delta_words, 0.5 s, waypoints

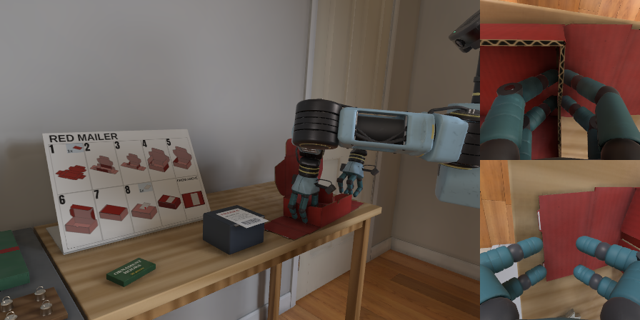R 425 341 1198, -24 93 -26, -62 -36 -70, 32, tips 19 -24 111, 19 24 112, -19 23 112, -19 -23 112. L 204 342 957, -7 100 6, -67 0 -74, 0, tips 18 7 130, 19 -8 130, -19 -8 131, -19 7 131. Base. Camera 361, 1 18 98, 100 -4 0

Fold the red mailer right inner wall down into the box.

R left 3 down 14 near 1 tipaway 0 open 8t500496501i500504500m500505500r500495500 L left 1 down 8 ccw 1t501496498i500507498m500506498r500494498 B500500500
